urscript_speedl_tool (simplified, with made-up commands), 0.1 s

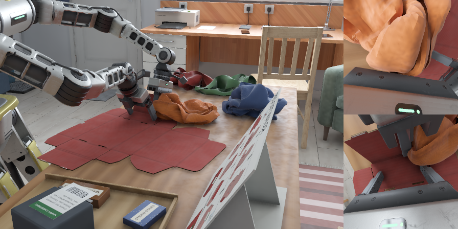R -107 516 1364, 28 87 41, 83 0 -56, 99. L -57 517 1397, -18 94 -29, -46 -34 -82, 4. Base. Camera 534, 0 35 93, 100 -1 0

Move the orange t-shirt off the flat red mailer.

right: speedl(in_tool([0.000, 0.000, 0.000, 0.00, 0.00, 0.00]), a=5)
right: rq_move(24)
left: speedl(in_tool([0.022, 0.003, -0.008, 0.00, 0.00, 0.00]), a=5)
left: rq_move(239)
set_base([0.000, 0.000, 0.00])
